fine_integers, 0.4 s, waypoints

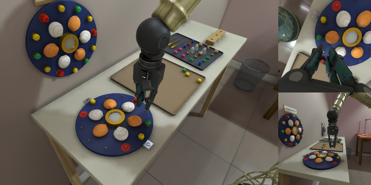R 734 1 86, -1 1 -100, 100 -8 -1, 18. Base. Camera 630 418 523, 21 -70 -69, -93 -35 6
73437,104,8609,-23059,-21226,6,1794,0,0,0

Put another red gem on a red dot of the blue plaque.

74025,12069,7714,-22306,-22003,-107,0,4,0,0
